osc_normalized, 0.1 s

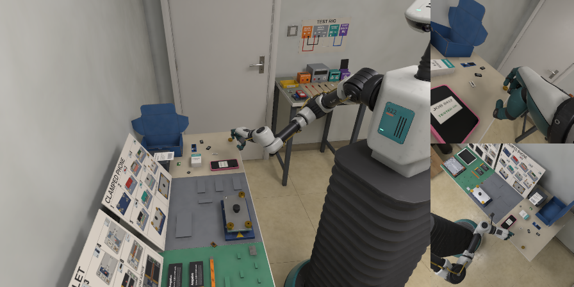R 290 -612 84, 18 -44 -88, 5 -89 45, 24, tips 17 20 107, 17 74 108, 6 44 74, -10 40 66, -21 39 59. Base. Camera 829 426 839, -32 -78 -54, -91 41 -4

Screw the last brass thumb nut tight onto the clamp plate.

[-0.042, -0.109, -0.023, 0.106, 0.011, -0.128, 0.51, 0.000, 0.000, 0.000, 0.000, 0.000, 0.000, 0.000, 0.000, 0.000, 0.000, 0.000, 0.000, 0.000, 0.000, 0.000, 0.000, 0.000, 0.000]
